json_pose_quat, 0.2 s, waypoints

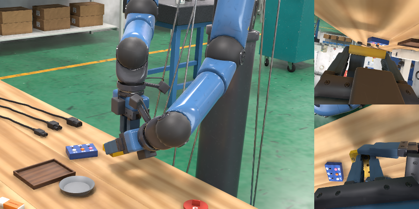R 422 202 78, 0 0 -100, 3 100 0, 17. L 440 205 69, -3 -86 -50, 100 -3 0, 74. Camera 1088 1144 579, -59 -74 -33, -79 61 5
{"right": {"position": [0.422, 0.202, 0.078], "rotation": [0.000, -0.016, -1.000, -0.001], "gripper": 0.017}, "left": {"position": [0.440, 0.205, 0.069], "rotation": [0.347, 0.623, 0.602, -0.359], "gripper": 0.074}}

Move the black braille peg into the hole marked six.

{"right": {"position": [0.422, 0.202, 0.092], "rotation": [0.001, -0.013, -1.000, 0.002], "gripper": 0.000}, "left": {"position": [0.440, 0.204, 0.070], "rotation": [0.346, 0.624, 0.603, -0.357], "gripper": 0.062}}
